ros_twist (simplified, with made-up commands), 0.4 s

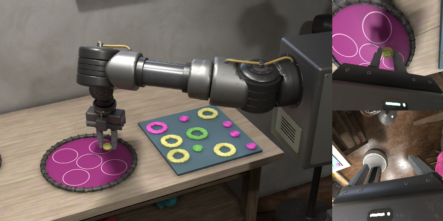R 448 -378 327, 0 0 -100, 0 -100 0, 110. L 462 550 49, 0 -1 -100, -50 -87 1, 31. Camera -933 779 1010, 82 -25 -51, -29 -96 -1

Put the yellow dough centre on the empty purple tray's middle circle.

right_twist: {linear: {x: 0.000, y: 0.000, z: 0.000}, angular: {x: 0.00, y: 0.00, z: 0.00}}
right_gripper: {position: 0.110}
left_twist: {linear: {x: -0.018, y: 0.122, z: -0.017}, angular: {x: 0.00, y: 0.00, z: 0.00}}
left_gripper: {position: 0.031}
